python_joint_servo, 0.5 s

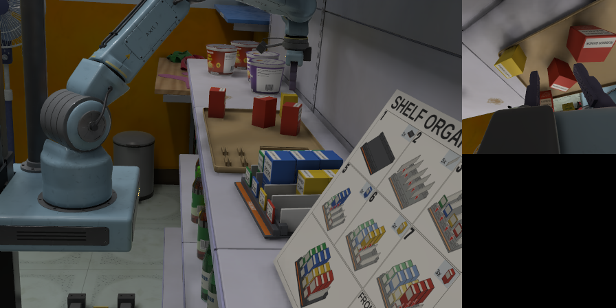R joints -41 41 -17 67 -15 87 12, 582 321 122, 2 0 -100, -21 -98 0, 50. Torso joints 541. Base. Camera 251 -1193 413, 11 94 -31, 99 -10 6
arm.servo_j([-0.710, 0.707, -0.294, 1.171, -0.256, 1.512, 0.202])
arm.gripper.move(0.050)
torso.move(0.541)
base.move(0.000, 0.000, 0.000)

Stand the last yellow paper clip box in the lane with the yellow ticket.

arm.servo_j([-0.740, 0.919, -0.232, 0.784, -0.354, 1.749, 0.059])
